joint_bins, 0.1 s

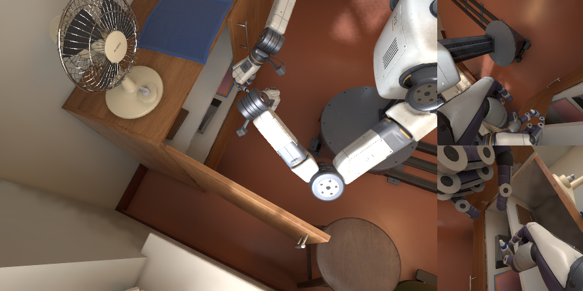R joints 91 20 -99 95 55 -58 48, 595 38 95, 12 -9 -99, 80 60 4, 6, tips 16 32 124, 16 61 125, 7 45 62, -10 43 56, -22 42 51. L joints 55 37 -38 98 -81 101 26, 526 119 163, 38 -73 -57, 84 1 55, 14, tips 15 -27 124, 15 -66 125, 6 -45 75, -10 -40 66, -21 -39 59. Torso joints 380. Base. Camera 481 638 1038, 18 -34 -92, -98 -12 -15

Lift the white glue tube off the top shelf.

129 130 129 132 129 125 138 0 128 128 128 128 128 128 128 128 128 128 128 128 128 128 128 133 130 119 130 124 124 119 37 128 128 128 128 128 128 128 128 128 128 128 128 128 128 128 128 128 128 128
